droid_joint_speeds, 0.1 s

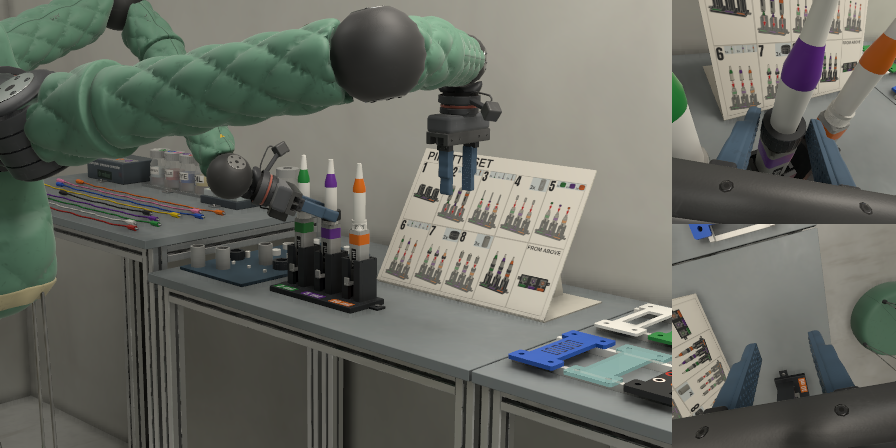R joints 122 66 -121 106 -79 85 -58, 725 -466 274, 0 0 -100, -100 -7 0, 46. L joints 111 18 -132 120 2 -57 -55, 752 -102 169, 80 -47 -37, -51 -86 0, 44. Torso joints 707. Camera -619 -1731 591, 64 74 -20, 76 -65 0

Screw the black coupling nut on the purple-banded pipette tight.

[0.00, 0.01, 0.00, 0.00, 0.00, 0.00, -0.01, 0.58, -0.16, -0.42, 0.31, -0.12, 1.10, -1.44, 0.11, 0.60, -0.001]
